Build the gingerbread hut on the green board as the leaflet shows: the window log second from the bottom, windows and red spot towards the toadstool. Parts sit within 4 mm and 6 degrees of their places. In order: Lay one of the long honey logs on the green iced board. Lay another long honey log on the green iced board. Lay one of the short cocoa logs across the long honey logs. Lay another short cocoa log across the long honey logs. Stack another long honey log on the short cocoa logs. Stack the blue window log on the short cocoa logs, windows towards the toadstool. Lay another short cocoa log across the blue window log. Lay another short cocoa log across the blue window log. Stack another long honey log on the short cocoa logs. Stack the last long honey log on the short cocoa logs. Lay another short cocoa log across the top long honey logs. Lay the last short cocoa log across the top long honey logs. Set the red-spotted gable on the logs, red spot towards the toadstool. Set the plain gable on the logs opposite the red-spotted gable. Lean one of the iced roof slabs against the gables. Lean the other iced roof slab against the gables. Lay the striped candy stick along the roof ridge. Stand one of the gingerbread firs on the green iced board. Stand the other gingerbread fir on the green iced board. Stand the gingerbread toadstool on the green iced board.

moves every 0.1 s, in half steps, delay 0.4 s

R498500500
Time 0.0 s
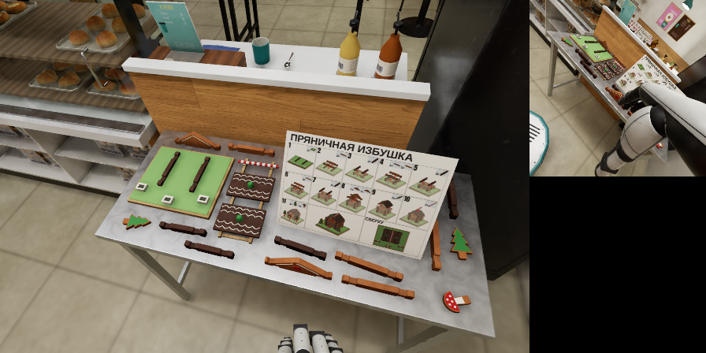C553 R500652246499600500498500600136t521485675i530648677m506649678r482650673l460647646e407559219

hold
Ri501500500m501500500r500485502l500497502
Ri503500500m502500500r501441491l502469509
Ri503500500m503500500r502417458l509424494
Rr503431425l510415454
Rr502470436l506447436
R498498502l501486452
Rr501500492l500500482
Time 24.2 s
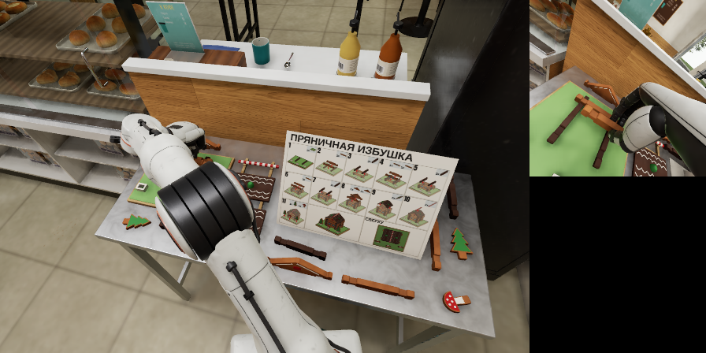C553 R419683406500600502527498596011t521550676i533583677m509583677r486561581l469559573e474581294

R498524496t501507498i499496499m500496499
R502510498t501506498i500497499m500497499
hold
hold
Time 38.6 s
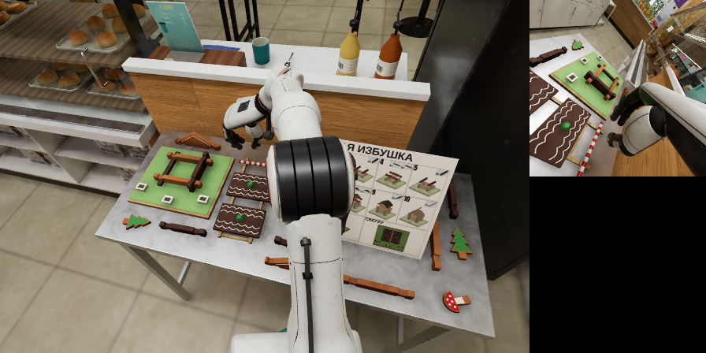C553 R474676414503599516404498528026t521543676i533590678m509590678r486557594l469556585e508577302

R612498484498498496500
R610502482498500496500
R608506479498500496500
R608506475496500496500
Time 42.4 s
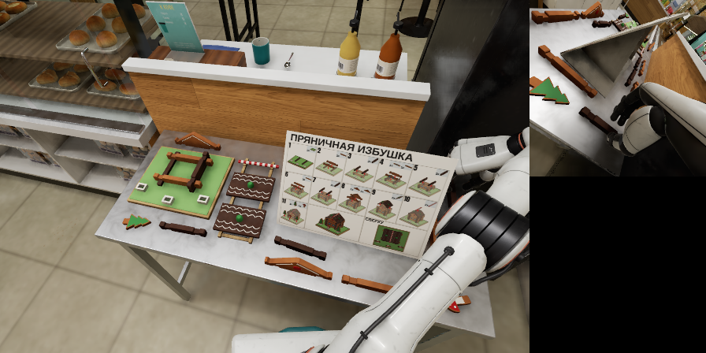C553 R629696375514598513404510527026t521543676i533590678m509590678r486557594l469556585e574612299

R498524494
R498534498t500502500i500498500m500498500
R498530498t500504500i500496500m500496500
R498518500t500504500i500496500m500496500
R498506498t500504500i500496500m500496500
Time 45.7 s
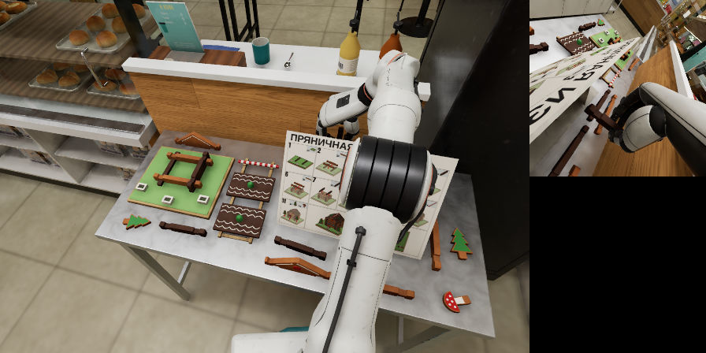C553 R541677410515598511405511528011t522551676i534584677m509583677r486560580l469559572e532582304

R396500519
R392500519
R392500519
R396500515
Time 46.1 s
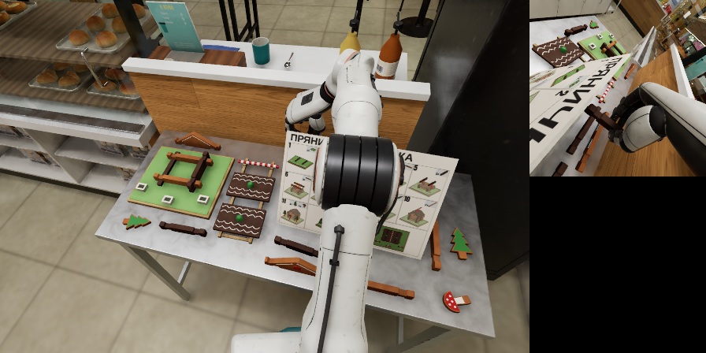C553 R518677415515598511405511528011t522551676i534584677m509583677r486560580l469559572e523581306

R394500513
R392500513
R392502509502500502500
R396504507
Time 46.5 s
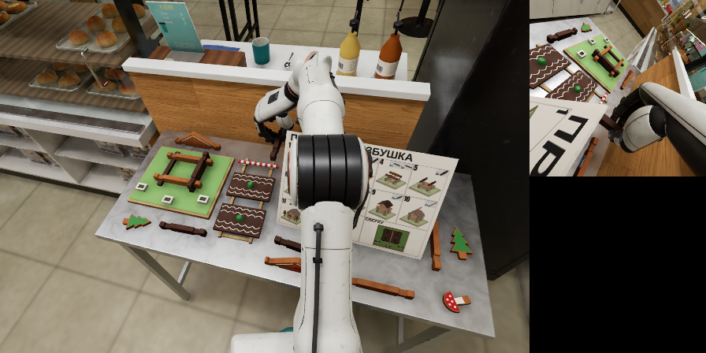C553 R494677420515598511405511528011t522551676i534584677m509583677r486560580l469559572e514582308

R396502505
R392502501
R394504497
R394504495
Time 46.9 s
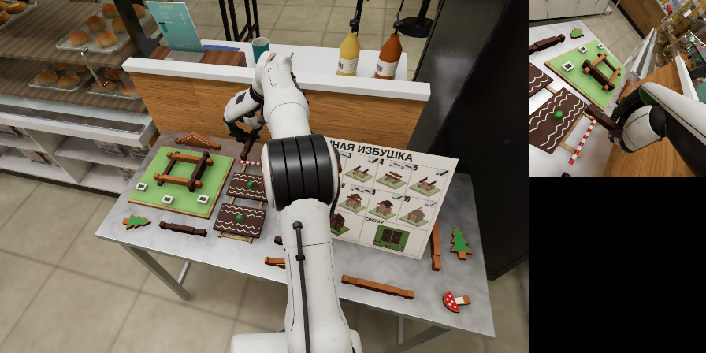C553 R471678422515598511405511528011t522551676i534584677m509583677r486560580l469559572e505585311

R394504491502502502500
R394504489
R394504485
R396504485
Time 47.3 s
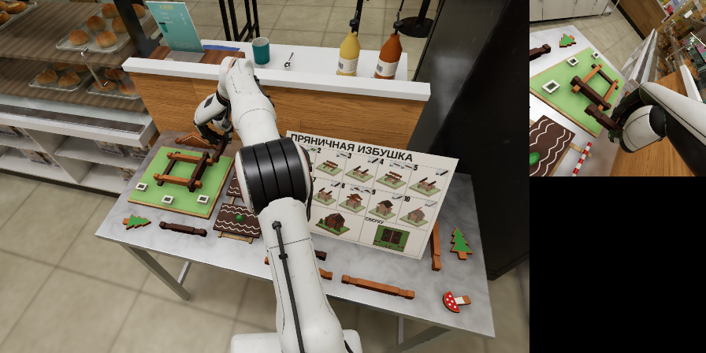C553 R447679423515598511405511528011t522551676i534584677m509583677r486560580l469559572e496589313

R398506485
R400506485
R410510487
R426516491
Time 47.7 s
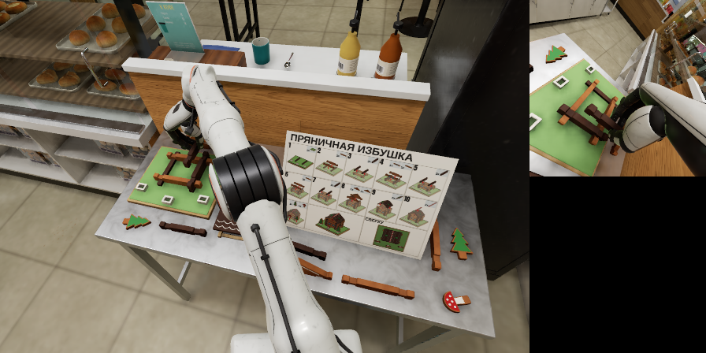C553 R423681420515598511405511529011t522551676i534584677m509583677r486560580l469559572e485593314

R450522495
R472524496
R488524496
R498518498
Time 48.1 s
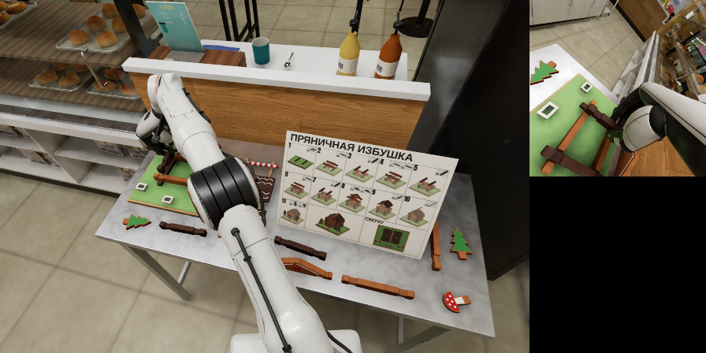C553 R402683417515598511405511529011t522551676i534584677m509583677r486560580l469559572e475601315

R502512498
hold
hold
hold
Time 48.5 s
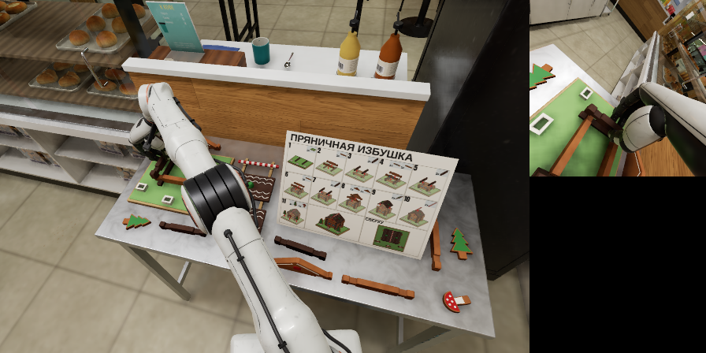C553 R395689417514598512405511529011t522551676i534584677m509583677r486560580l469559572e471606316

hold
hold
R504496498
R506496498
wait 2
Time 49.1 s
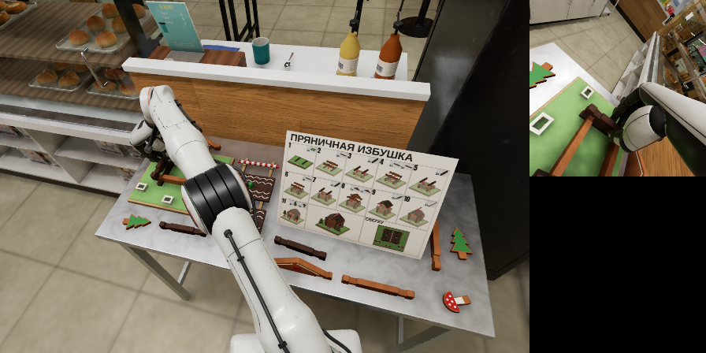C553 R395690417514598512405510529011t522551676i534584677m509583677r486560580l469559572e471606316

hold
R502504498502498504500
R504512500502496508500
R506518500
R504516500
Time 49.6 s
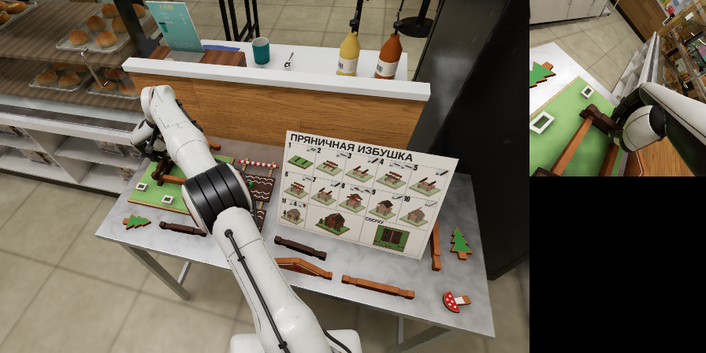C553 R396690417514598512405510529011t522551676i534584677m509583677r486560580l469559572e471606316

R502514496
R502510498t500508498i499495499m500495498r500501500
R502504498t500503499i500498499m500498499
Rt500499500i500501500m500501500r500499500
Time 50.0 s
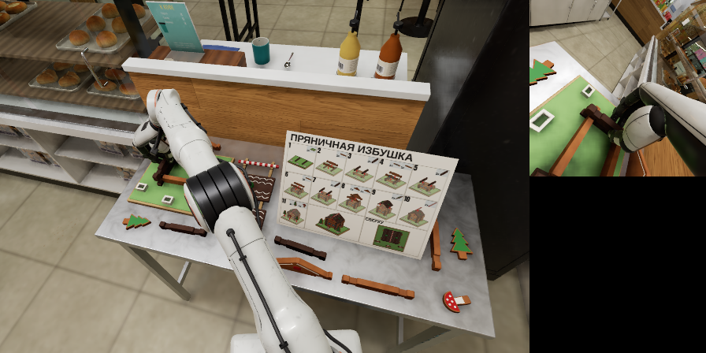C553 R396693417511599513404507527011t522551676i534584677m509583677r486560580l469559572e472605316

Rt500499500i500502500m500502500r500499500
Rt500499500i500502500m500502500
Rt500498500i500503500m500503500
Rt500497500i500503500m500503500
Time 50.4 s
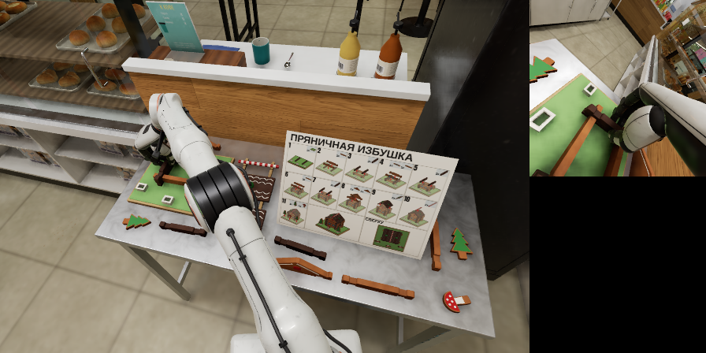C553 R396695417510599513404507527012t522550676i534583678m509583677r486561580l469559572e472606316

Ri500502500m500503500l500500501
Rt500498500i500501500m500502500r500497504l501497504
Rt500498500i500501500r500498509l501497508
Rr500499507l501499505
Rm500501500r500500504l500500503
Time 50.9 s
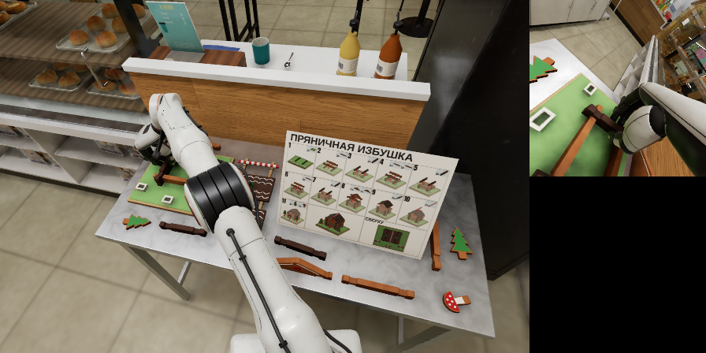C553 R396695417510599513404507527019t521547676i534587678m509587677r486560580l469559572e472606316

Rr500500503l500500502
Rr500499504
Rl501500502
R502494498r500500503l501500502
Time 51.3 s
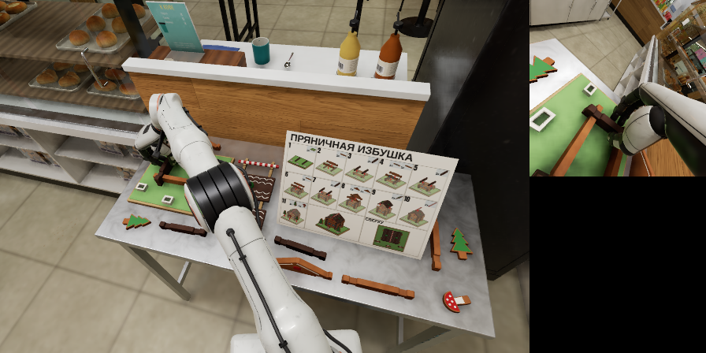C553 R396695417510599513404507527023t521544676i534589678m509589678r486557587l470556579e472606316

R502478498l500500503
R506456498t500501500i500499500m500498500
R524440498t500503500i500497500m500496500l500500502
R546434497m500496500
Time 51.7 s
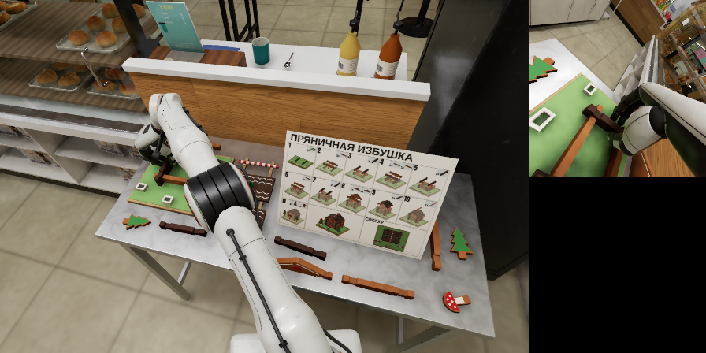C553 R396695417510599513404507527024t521544676i534589678m509590678r486556591l469556581e472606316

R574440501t500503500i500496500m500496500
R594452501t500500501i500500501m500501500
R606464503t500502500i500499500m500499500l501500499
R606468501500500500500t500501500i500498500m500499500l501500500
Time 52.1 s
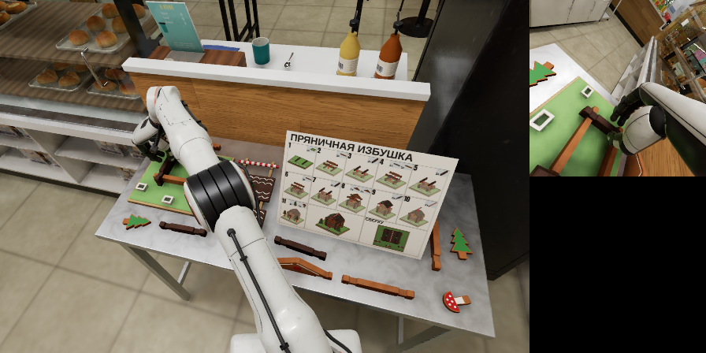C553 R398688417510599513404506527021t521545676i534588678m509588678r486557593l469556584e473603315

R608468501500502502500t500503500m500499500
R606466501500504504500t500507498i499496499m500497499r499501498l500500498
R608468501500504504500t500501500i500499500m500499500r499500500l500499500
R608470499502506504500i500501500r500500501
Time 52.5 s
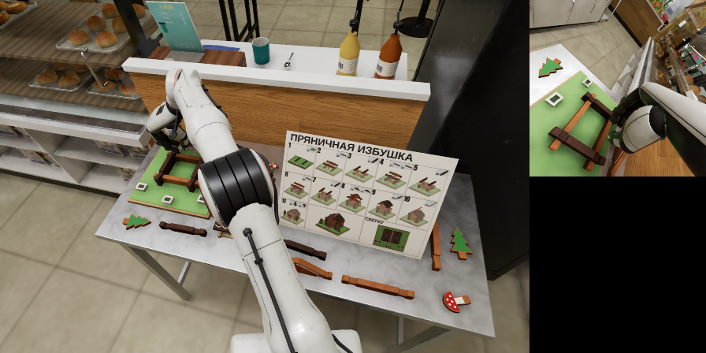C553 R416677418510599514404506527017t521547677i534586678m509586678r486557593l470556585e483592311

R610470498504508506500l500500501
R610470496504510508500
R608474495504510508500
R608476493504510508500
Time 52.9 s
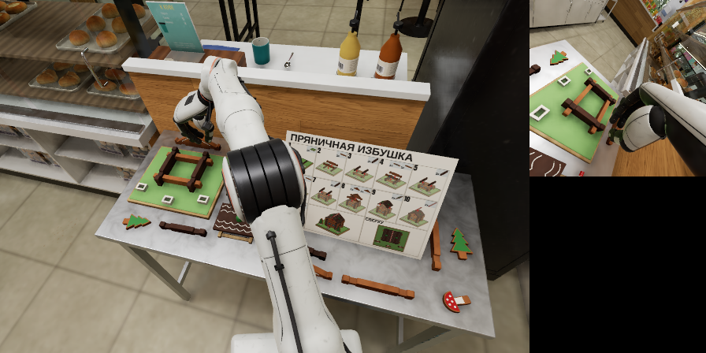C553 R438671419507599515404502529008t522553675i533582677m509583677r486557592l470556583e494583307

R608476491504508508500
R608478489504508508500
R608478487504510508500
R610478484504510508500
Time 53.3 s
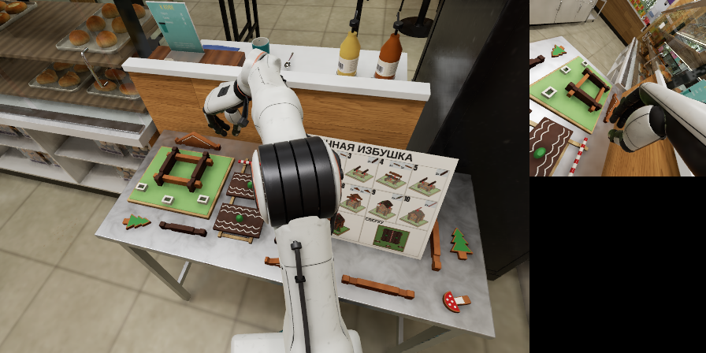C553 R462665419502598519407495536012t521550676i534584678m509584678r486557594l469556584e504575300

R608480485504510508500
R610482484504510508500
R606484481504510508500
R608484479506510508500
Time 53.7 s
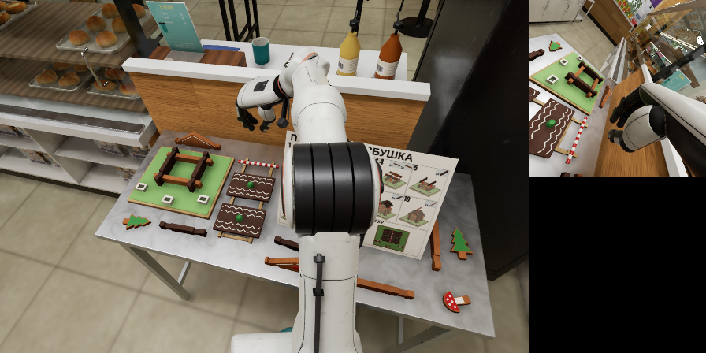C553 R485660417496597524410487542012t521550676i534584678m509584678r486557594l469556584e513571294

R608488479506510508500
R608490479504508508500
R606492479504508508500
R610494476504510508500
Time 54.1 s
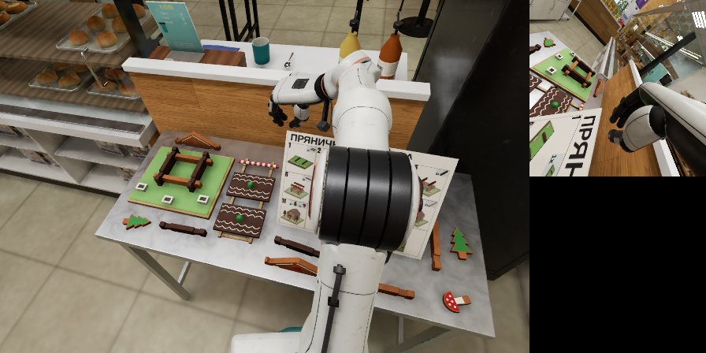C553 R508656414492596528415478547012t521550676i534584678m509584678r486557594l469556584e521569289

R608498477504510508500
R606504477504510508500
R606510477504510508500
R606516475504510508500
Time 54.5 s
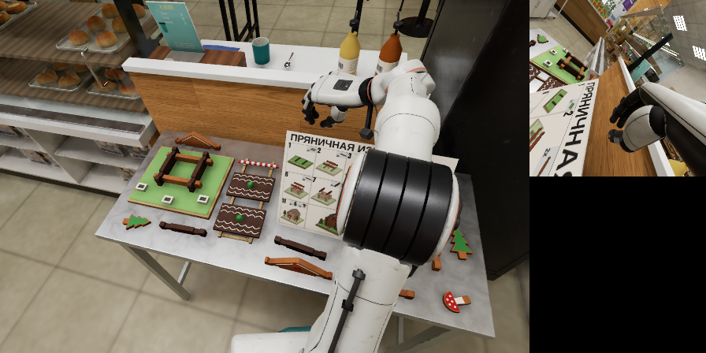C553 R531653410487593534420470551012t521550676i534584678m509584678r486557594l469556584e528569286

R606522477506510508500
R600528477506510508500
R598538477504510508500
R594546477504510508500
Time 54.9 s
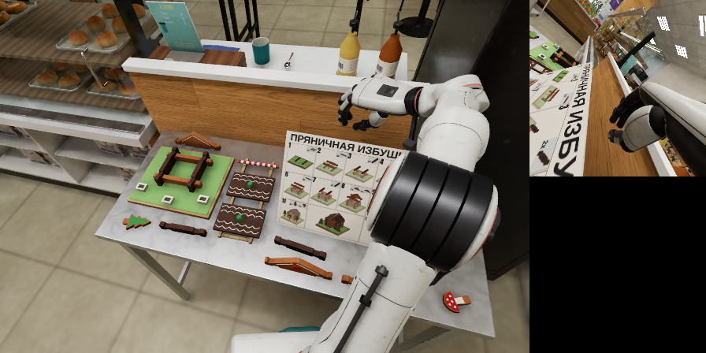C553 R554654405483591539426462556012t521550676i534584678m509584678r486557594l469556584e537571286

R590558477506510508500
R584566477506510508500
R572574479506510508500
R564580483506510506500
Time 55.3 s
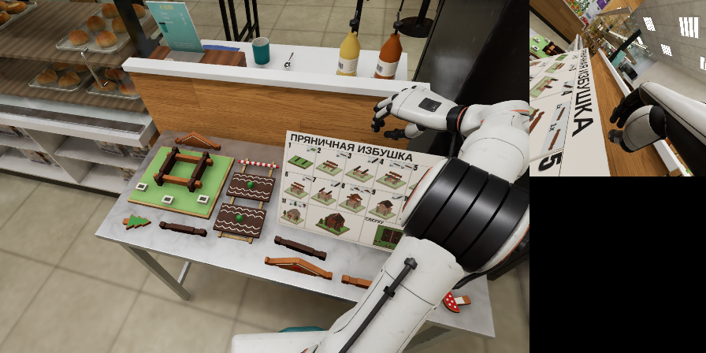C553 R576660401480588544433455559012t521550676i534584678m509584678r486557594l469556584e549578288

R546578487504508506500
R528572492504506504500
R514556494504506502500
R504540496
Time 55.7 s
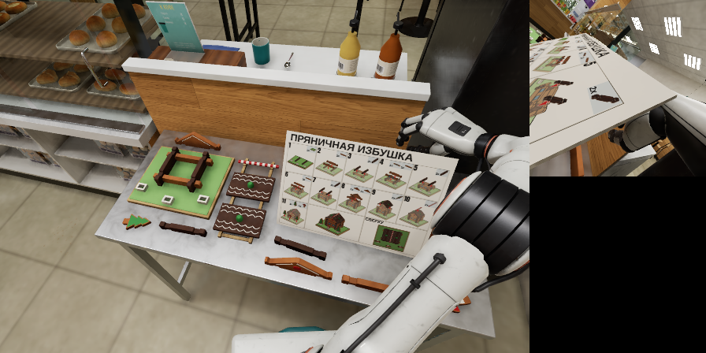C553 R595674397477584549441448562012t521550676i534584678m509584678r486557594l469556584e562588290

R500530496500502500500
R498524498
hold
R498500498
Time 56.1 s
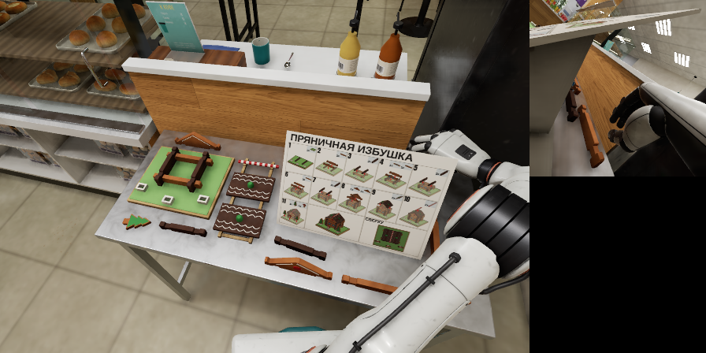C553 R602689395476581553446443562012t521550676i534584678m509584678r486557594l469556584e570599292

hold
R498498498
hold
hold
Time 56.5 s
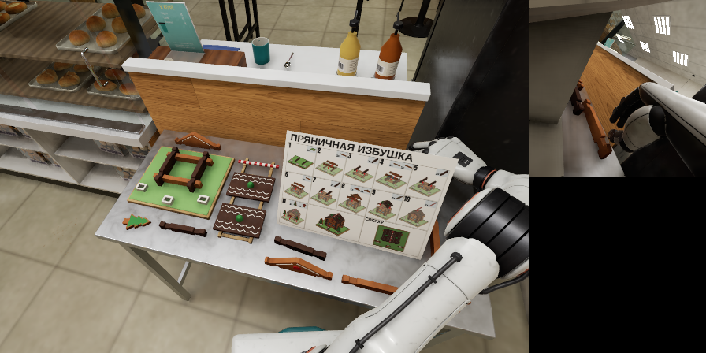C553 R603695395476581553447443563012t521550676i534584678m509584678r486557594l469556584e572601293

R496498498
R494498498
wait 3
R496502498
R496508496
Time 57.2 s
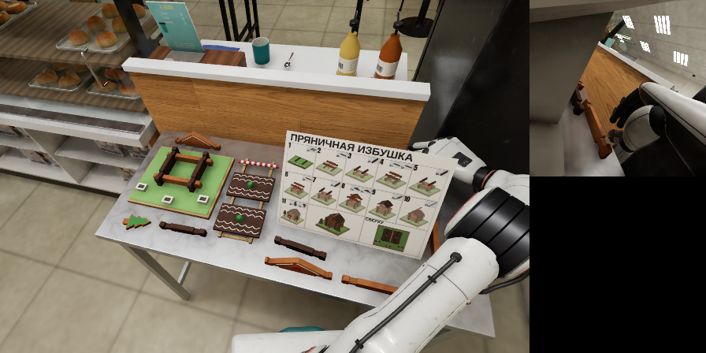C553 R602695395476581553447443563012t521550676i534584678m509584678r486557594l469556584e572601293

R496512496
R498510498
R502506498
R508502496
R518498492
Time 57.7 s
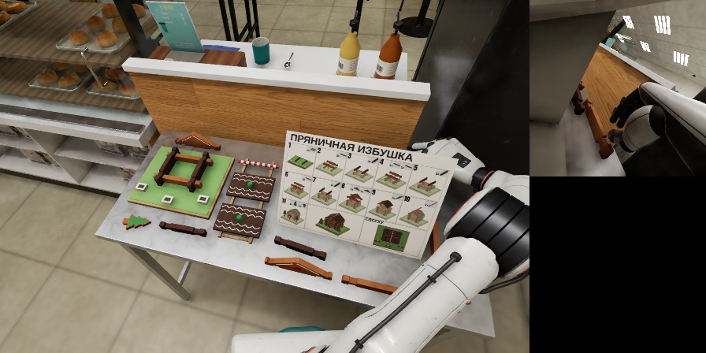C553 R602696395476581553447443563012t521550676i534584678m509584678r486557594l469556584e572601293

R526496490
R536498488
R544500485t500499500
R550498483
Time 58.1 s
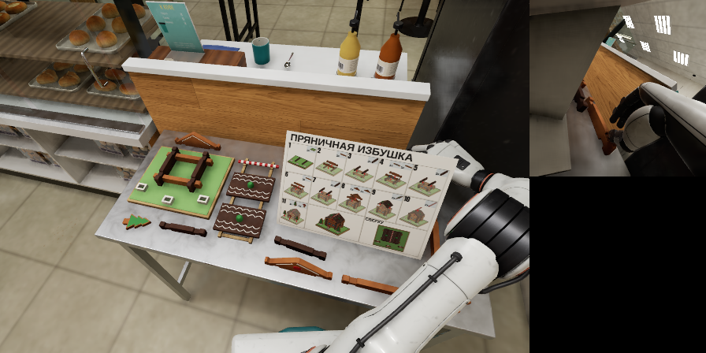C553 R603698395476581553447443563012t521550676i534584678m509584678r486557594l469556584e573603293

R552498481
R554498481
R552498483
R552498483
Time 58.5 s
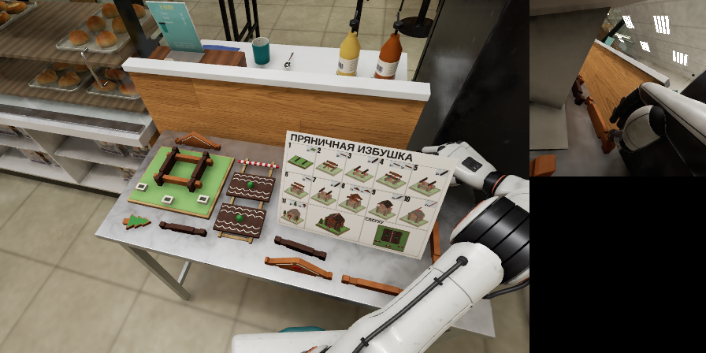C553 R611698392476581553447443563012t522551676i534584678m509584678r486557594l469556584e576607292

R552498483
R550498483
R546498485
R538498487
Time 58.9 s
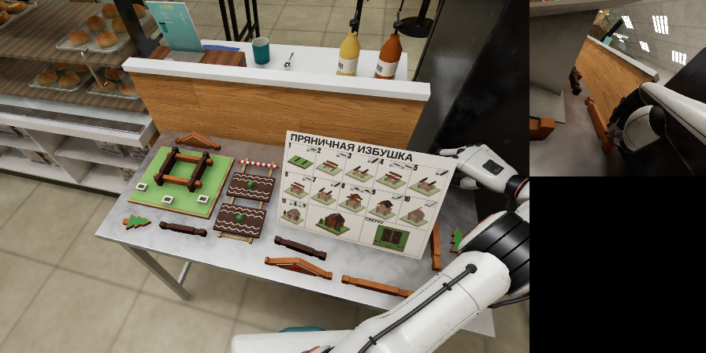C553 R622698389476581553447443563012t522550676i534584678m509584678r486557594l469556584e582615290

R532498490
R520500494
R510498496
R504494498
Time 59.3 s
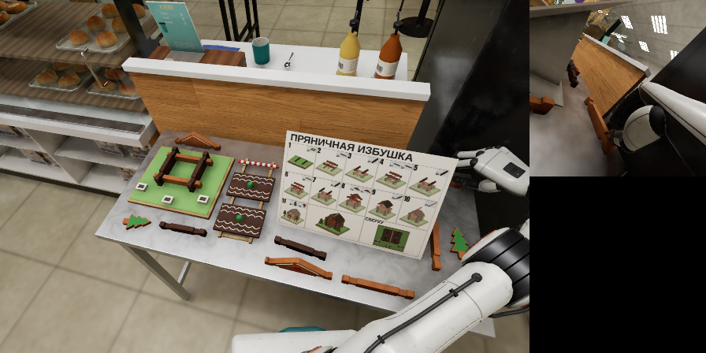C553 R634698386475581553447443563013t521550676i534584678m509584678r486557594l469556584e586626288

R500492498
R498488498
R496484500
R496486500
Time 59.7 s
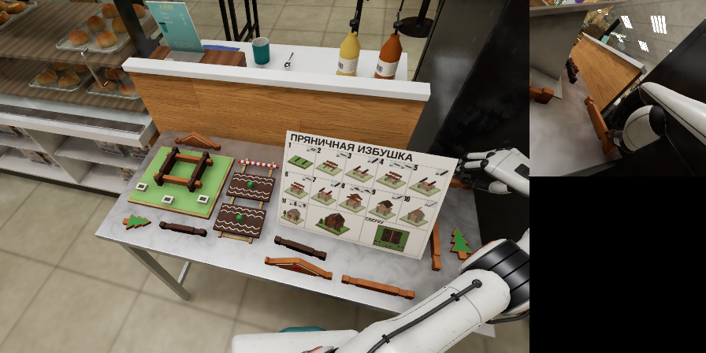C553 R639698384476581553447443563013t521550676i534584678m509584678r486557594l469556584e588633287

hold
hold
hold
R498488498500502500500t500493500i500506500m500507500
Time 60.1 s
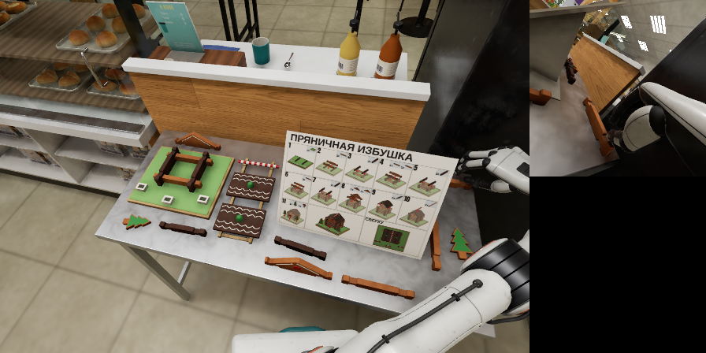C553 R639696384476581553447443563013t521549676i534584678m509584678r486557594l469556584e588632287

R496476498496504502500
R494472500490512506500
R490476502484518508500
R488478502480522510500
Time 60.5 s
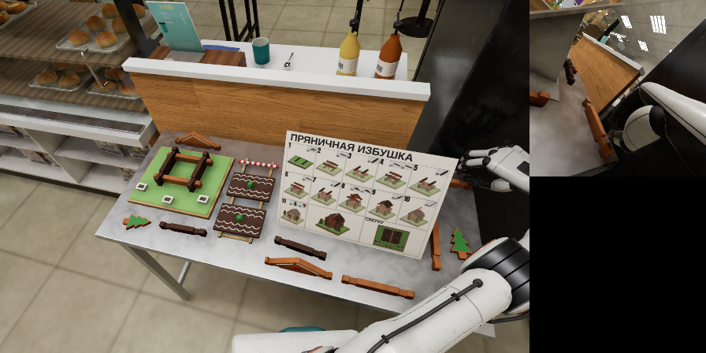C553 R639695385476581553447443563013t521549676i534584678m509584678r486557594l469556584e588631287

R484480504478524510500
R480484504476524510500
R478488504476526510500
R480492504478526510500
